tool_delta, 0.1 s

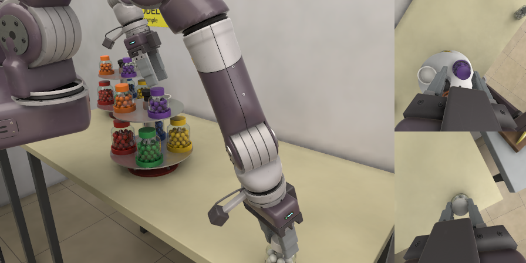R 144 415 480, 31 94 16, 48 -1 -88, 36. L -114 205 886, 34 94 -10, -29 1 -96, 60. Base. Camera 493, -1 38 93, 100 2 0

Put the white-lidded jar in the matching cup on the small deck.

R514486479501500498465 L498457484501500496500 B500500500
